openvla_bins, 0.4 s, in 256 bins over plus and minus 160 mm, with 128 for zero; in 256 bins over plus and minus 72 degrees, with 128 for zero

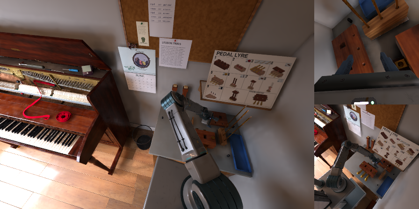R 463 153 955, 62 47 62, -46 87 -20, 71. Base. Camera 921, 0 -65 -76

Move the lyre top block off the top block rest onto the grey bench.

132 124 137 118 127 120 190 128 128 128
